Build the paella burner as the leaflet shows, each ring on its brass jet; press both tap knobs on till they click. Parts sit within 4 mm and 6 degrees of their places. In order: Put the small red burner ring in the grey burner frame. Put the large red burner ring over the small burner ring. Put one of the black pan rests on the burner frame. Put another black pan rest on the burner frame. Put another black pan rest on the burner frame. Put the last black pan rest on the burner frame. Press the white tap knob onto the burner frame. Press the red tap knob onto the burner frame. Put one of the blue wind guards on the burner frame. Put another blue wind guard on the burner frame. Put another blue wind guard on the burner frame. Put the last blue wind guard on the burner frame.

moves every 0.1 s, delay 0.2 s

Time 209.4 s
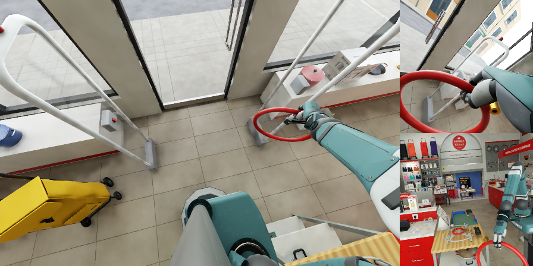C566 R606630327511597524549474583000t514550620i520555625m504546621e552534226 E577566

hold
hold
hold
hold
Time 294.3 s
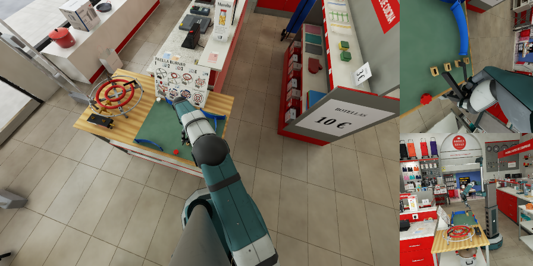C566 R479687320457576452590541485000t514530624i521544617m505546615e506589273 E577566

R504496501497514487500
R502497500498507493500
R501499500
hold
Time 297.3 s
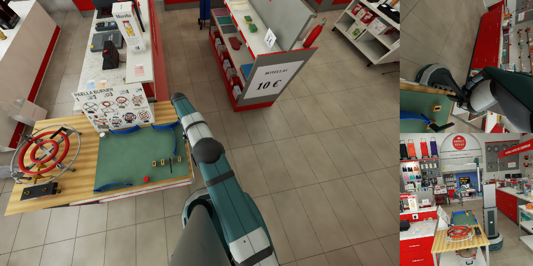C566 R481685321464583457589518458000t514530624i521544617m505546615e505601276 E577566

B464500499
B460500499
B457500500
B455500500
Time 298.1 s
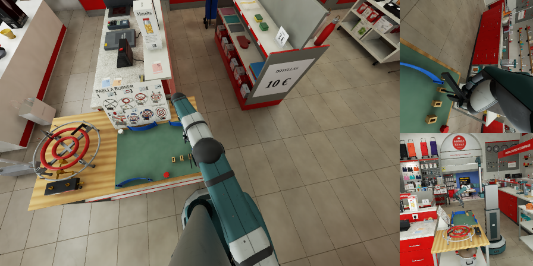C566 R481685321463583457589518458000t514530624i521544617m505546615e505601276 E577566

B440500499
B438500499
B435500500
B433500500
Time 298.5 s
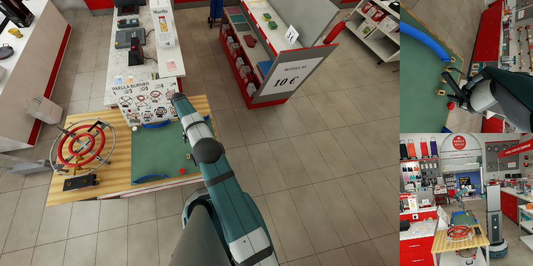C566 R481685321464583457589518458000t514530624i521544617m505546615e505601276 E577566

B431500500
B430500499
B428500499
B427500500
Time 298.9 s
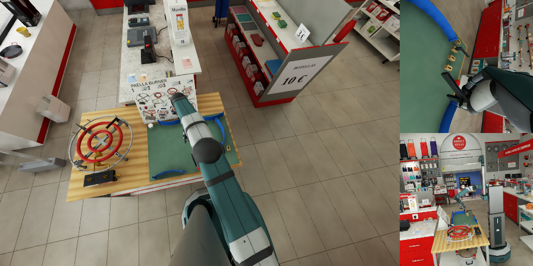C566 R481685321464583457589518458000t514530624i521544617m505546615e505601276 E577566

B426500500
B425500500
B425500499
B426500499
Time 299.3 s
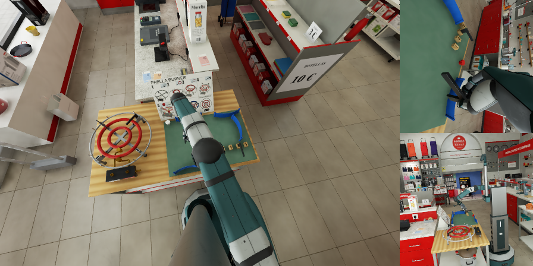C566 R481685321464583457589518458000t514530624i521544617m505546615e506601276 E577566

B425500500
B424500500
B426500500
B427500499
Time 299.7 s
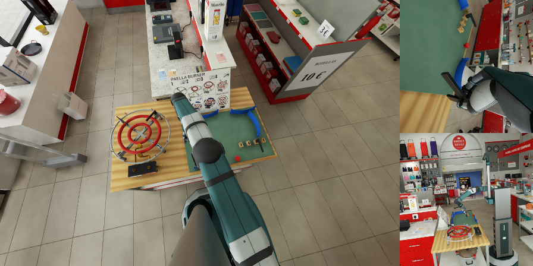C566 R481685321464583457589518458000t514530624i521544617m505546615e501601275 E577566

B428500499
B428500500
B431500500
B431500500
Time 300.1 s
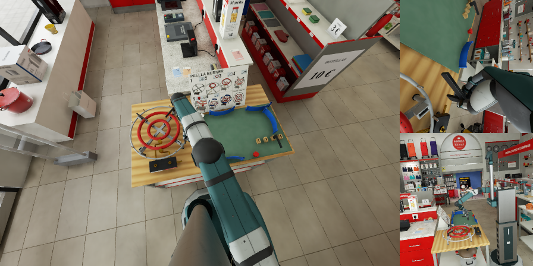C566 R481685321464583457589518458000t514530624i521544617m505546615e505601276 E577566

B434500500
B435500499
B438500499
B441500500
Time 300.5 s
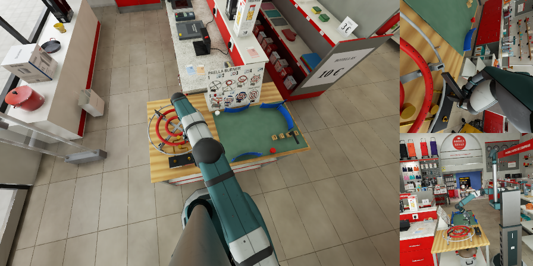C566 R481685321464583457589518458000t514530624i521544617m505546615e502601275 E577566

B443500500
B446500500
B449500500
B453500500
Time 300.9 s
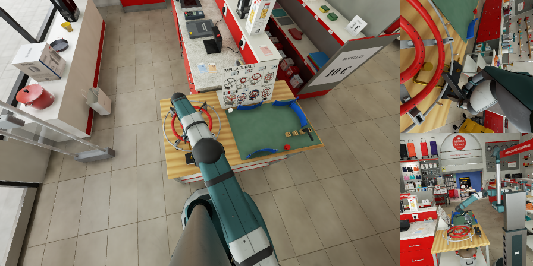C566 R481685321464583457589518458000t514530624i521544617m505546615e505601276 E577566

B456500499
B459500499
B463500500
B466500500
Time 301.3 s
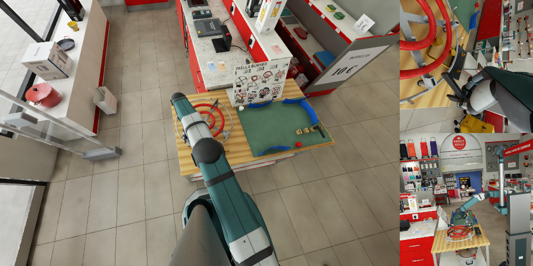C566 R481685321464583457589518458000t514530624i521544617m505546615e505601276 E577566

B470500500
B474500500
B478500500
B482500500
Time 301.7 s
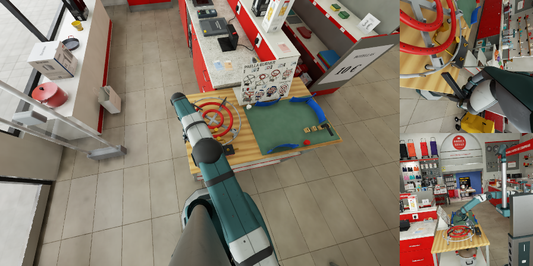C566 R481685321464583457589518458000t514530624i521544617m505546615e506601276 E577566

B486500500
B491500500
B495500500
hold
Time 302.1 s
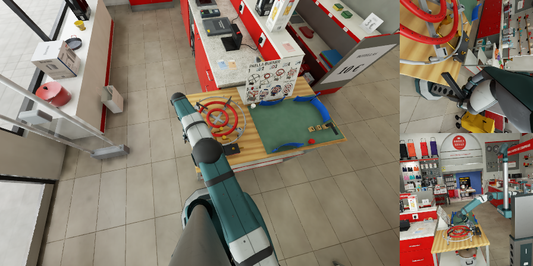C566 R481685321464583457589518458000t514530624i521544617m505546615e506601276 E577566

hold
hold
R512502506501504500500
R525505513502507499500
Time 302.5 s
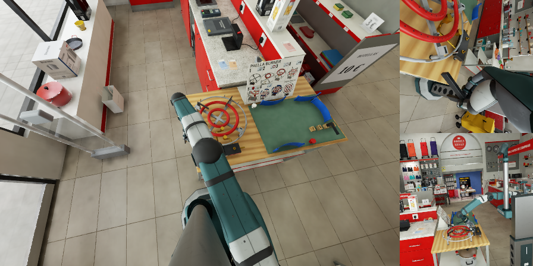C566 R481685321464583457589518458000t514530624i521544617m505546615e505601276 E577566

R536508518503510499500
R542509520503512499500
R545509519503512499500
R544510517503512499500
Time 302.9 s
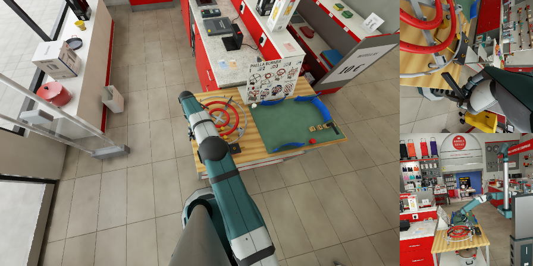C566 R490687326460584463585518450000t514530624i521544617m505546615e511603278 E577566

R535508513503510499500
R524505508503507499500
R511502503
hold
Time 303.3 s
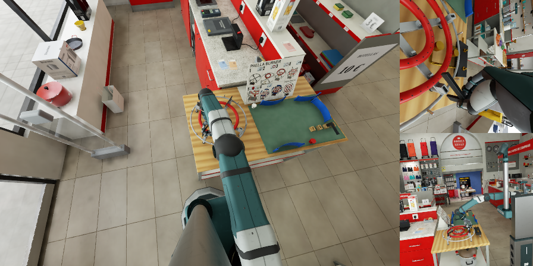C566 R509691334456586474575519437000t514530624i521544617m505546615e523606281 E577566

R498499500500500499500
hold
hold
R500500499
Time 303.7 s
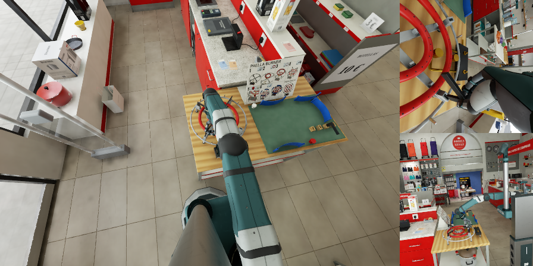C566 R512692336456587476573520435000t514530624i521544617m505546615e525606282 E577566

R500502499
R500504500500500500500
R500505500
R500505500
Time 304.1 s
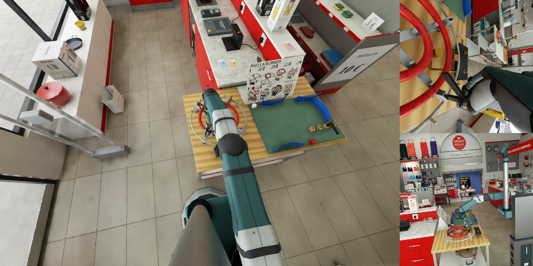C566 R512692336456587476573519435000t514530624i521544617m505546615e525608282 E577566

R500504500
R500504499
R500505499
R500505500
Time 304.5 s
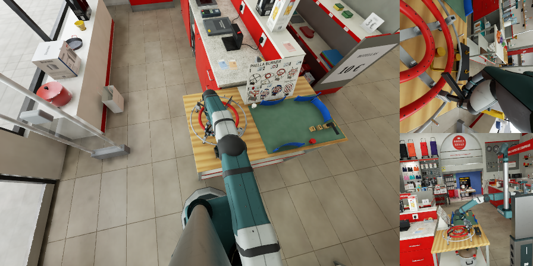C566 R512695336456587476573519435000t514530624i521544617m505546615e525610282 E577566

R500505500
R500504500
R500505500
R500505500
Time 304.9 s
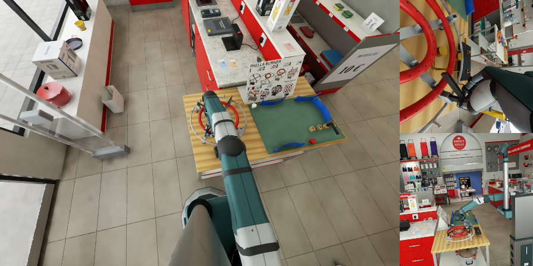C566 R512697335456587476573519435000t514530624i521544617m505546615e525612282 E577566

R500505500
R500504500
R500505499
R500505499
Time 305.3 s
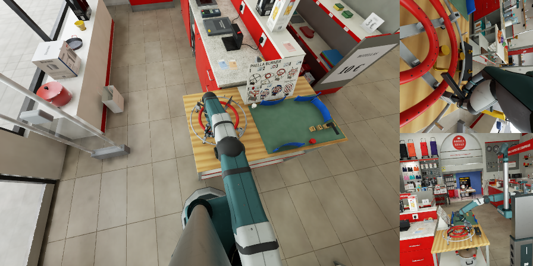C566 R512699336456586476574519435000t514530624i521544617m505546615e525614282 E577566

R500505500
R500505500
R500499500
hold
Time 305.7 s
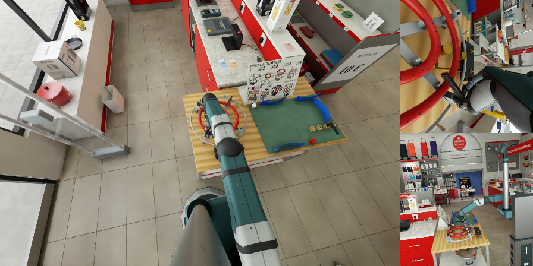C566 R512701336456587476574519435000t514530624i521543617m505545615e525616282 E577566

hold
hold
hold
hold
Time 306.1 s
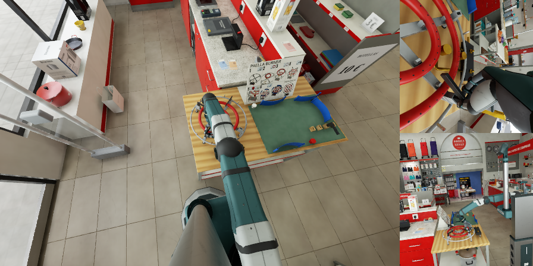C566 R512701335456587476574519435000t513530624i521543617m505545615e525615282 E577566

R501500500t502507498i499497498m500497498
Rt504475500i499495497m500495497
Rt507473500i498493496m500493496
Rt508475499i498493495
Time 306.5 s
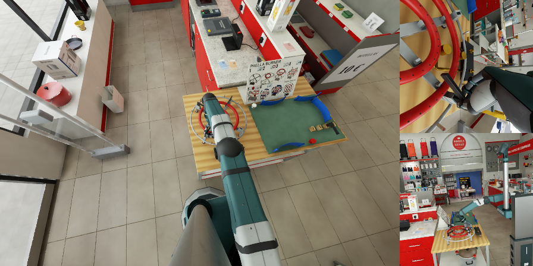C566 R512701335456587476574519435000t514529624i521543617m505545615e524615282 E577566

Rt499492499i497493495
Rt495503500i499495497m500498500
Rt494507500i500497498m500500501
Rt497506500i500499499m500502501
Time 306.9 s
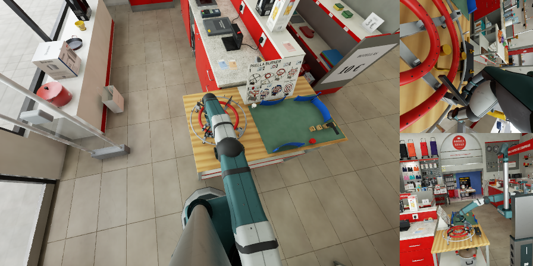C566 R512701335456586476573519435022t521503624i520539615m505541613e525615282 E577566

Rt499504500i500501500m499504501
Ri500502501m499505500
Ri500502501m500501500
Ri501502502
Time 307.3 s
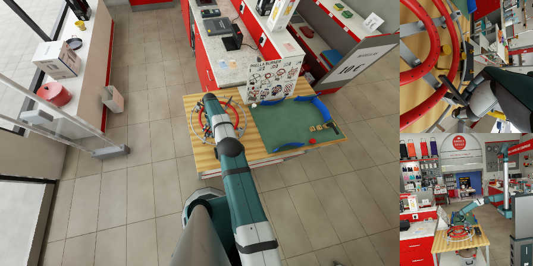C566 R512701336456587476573519435017t514510624i520540615m505543614e525615282 E577566

Rm501498500
R501498498i501500501
R503495496i500498499m500499500
R503487496
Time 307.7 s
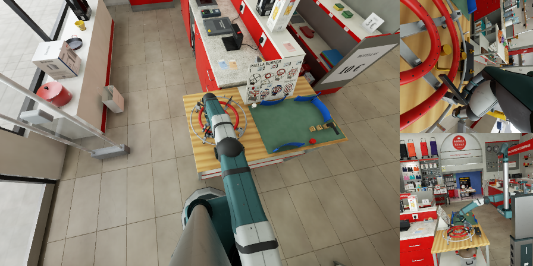C566 R512701336456587476573519435018t514511624i520543617m505544614e525615282 E577566

R504479498501500501500
R515478501508498504500
R529483503515496508500
R544493504523494510500
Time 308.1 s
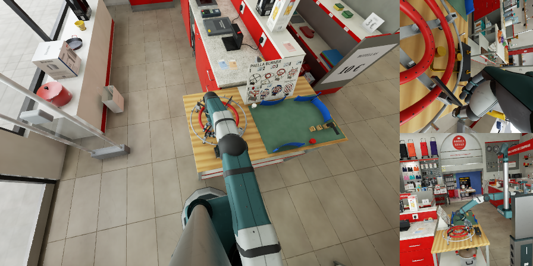C566 R514695335455586478573522436016t514511624i521541616m505543614e527600281 E577566

R553503504529492509500t501500500
R556507502532490506500
R557508500533489502500
R557509497533489497500
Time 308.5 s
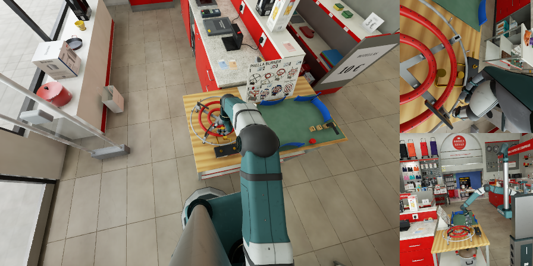C566 R531693337445583500574549453016t515511624i521541616m505543614e537580277 E577566

R558509494533490493500
R560509489532490488500
R560509483530491484500
R558510477528493480500
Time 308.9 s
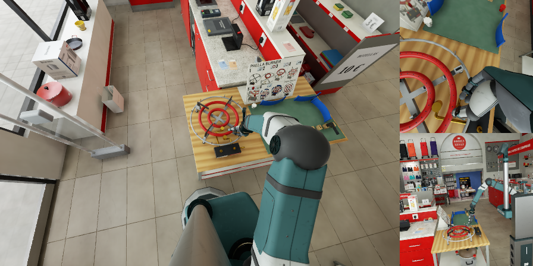C566 R556696338445577530580560494016t515511624i521541616m505543614e551567269 E577566

R554510473525494478500
R542508475519496480500
R529506479513499485500
R516504488507500491500
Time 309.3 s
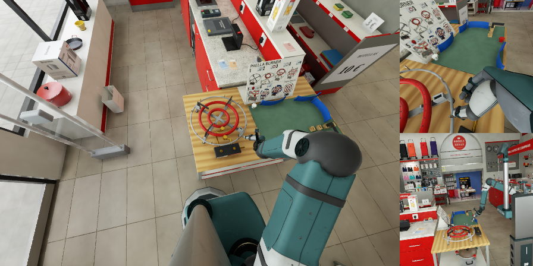C566 R583700328463573558593527526016t515511624i521541616m505543614e568572267 E577566

R506503496503500497500
hold
hold
hold
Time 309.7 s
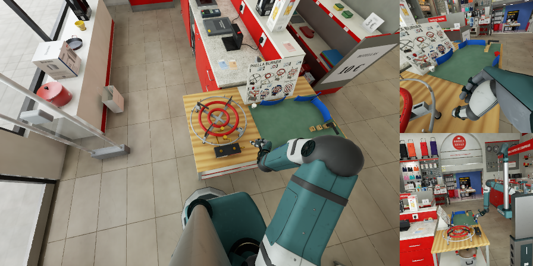C566 R588701324470571564595514529016t515511624i521541616m505543614e571575267 E577566

hold
R501500500500500500500
R501501500
hold
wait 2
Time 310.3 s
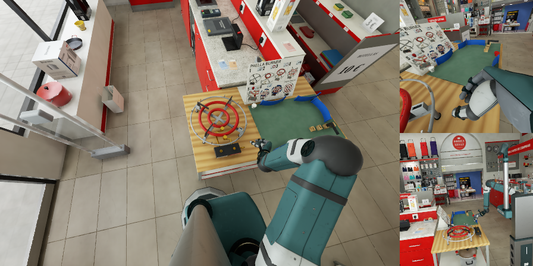C566 R589701324470571564595514529016t515511624i521541616m505543614e571575267 E577566

B502500500
B506500500
B513500501
B520500501
B527500501
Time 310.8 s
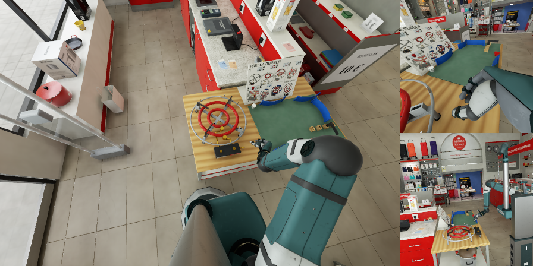C566 R589701325470571564595514529016t515511624i521541616m505543614e572575267 E577566

R501500500 B534500502
B541500503
B546500503
B551500503
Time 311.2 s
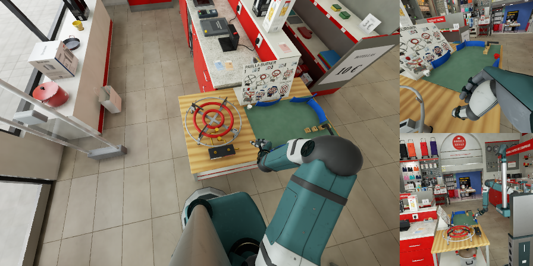C566 R589701325470571564595514529016t515511624i521541616m505543614e572575267 E577566

B556500503
B560500503
B563500503
B567500504
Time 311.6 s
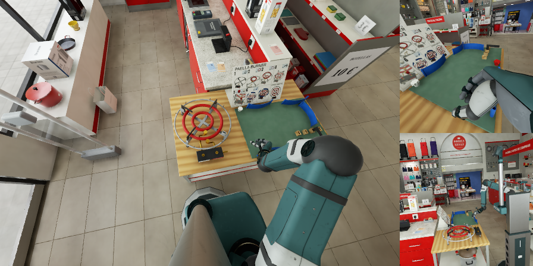C566 R589701325470571564595514529016t515511624i521541616m505543614e572575267 E577566

B569500504
B570500504
B572500504
B572501504
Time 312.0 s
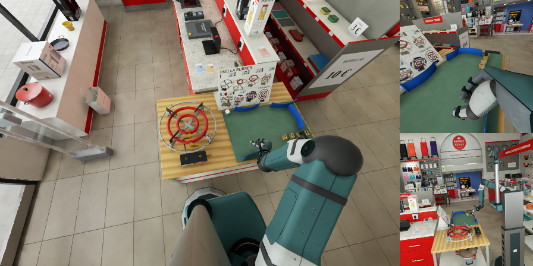C566 R589701324470571564595514529016t515511624i521541616m505543614e571575267 E577566

B571501504
B570500502
B568500502
B565500504
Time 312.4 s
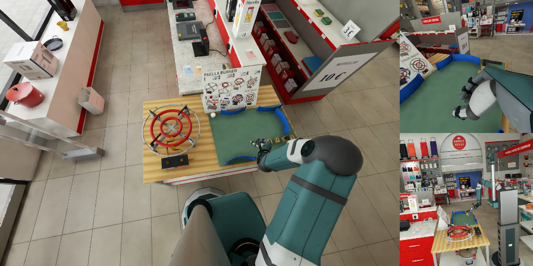C566 R589701324470571564595514529016t515511624i521541616m505543614e575575268 E577566

B562500504
B558500503
B554500503
B549500503
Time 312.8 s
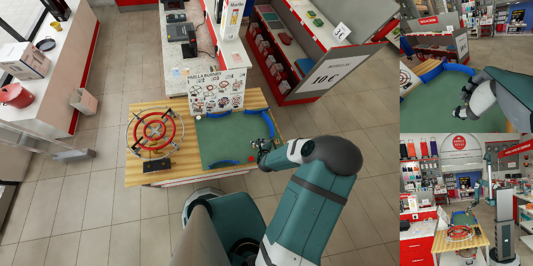C566 R589701324470571564595514529016t515511624i521541616m505543614e571575267 E577566

B544500502
B538500502
B531500502
B524500501
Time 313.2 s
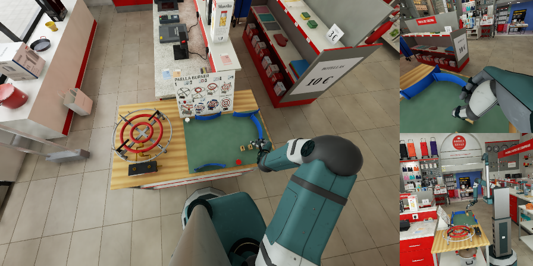C566 R589701324470571564595514529016t515511624i521541616m505543614e571575267 E577566

B517500501
B510500500
hold
hold
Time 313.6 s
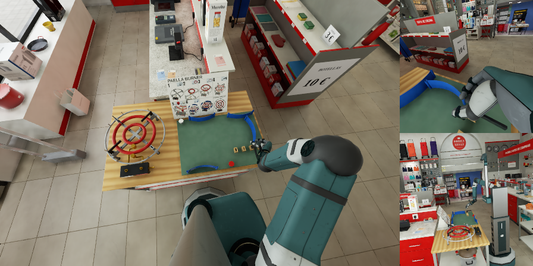C566 R589701324470571564595514529016t515511624i521541616m505543614e571575267 E577566

R500501499
R506507494498501500500
R511513489497502500500
R509517491
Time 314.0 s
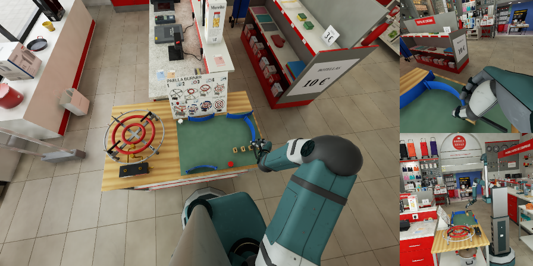C566 R589701324470571564595514529016t515511624i521541616m505543614e572576267 E577566

R503519497
R500520499
R500519500
R498513499500499500500
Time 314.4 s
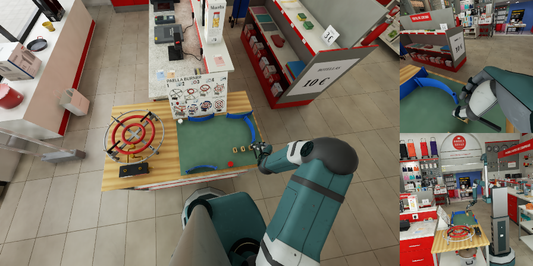C566 R592708321471572563595514527016t515511624i521541616m505543614e575581268 E577566

R495507500
R494504500
R496502500
R498500499
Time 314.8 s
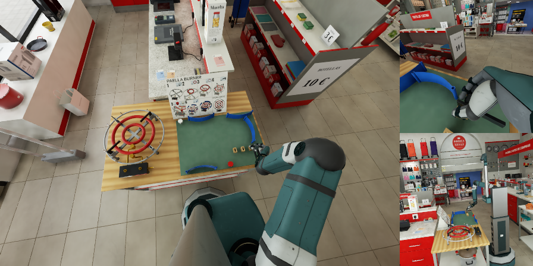C566 R591714321471572563595514527016t515511624i521541616m505543614e575587270 E577566

Ri499500499
R499500500500500500500
R500500500i499499498
Rt500517500i500501501
